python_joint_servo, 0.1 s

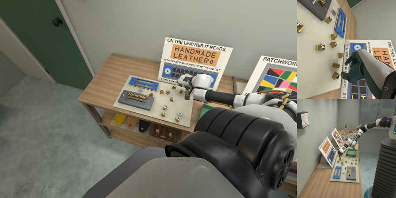R joints -35 64 94 16 -23 24, 339 -581 77, 7 -40 -91, 99 16 0, 15, tips 15 25 125, 15 68 126, 6 44 74, -10 40 66, -21 39 59. Torso joints 447. Base. Head -38 55. Camera 46 -52 739, 45 -36 -82, -62 -78 0
arm.servo_j([-0.608, 1.116, 1.639, 0.275, -0.393, 0.422])
arm.gripper.move(0.015)
arm.move_thumb(0.015, 0.025, 0.125)
arm.move_index(0.015, 0.068, 0.126)
arm.move_middle(0.006, 0.044, 0.074)
arm.move_ring(-0.010, 0.040, 0.066)
arm.move_little(-0.021, 0.039, 0.059)
torso.move(0.447)
base.move(0.000, 0.000, 0.000)
head.move(-0.671, 0.956)

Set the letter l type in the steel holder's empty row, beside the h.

arm.servo_j([-0.668, 1.153, 1.595, 0.194, -0.364, 0.641])
arm.gripper.move(0.016)
arm.move_thumb(0.014, 0.026, 0.125)
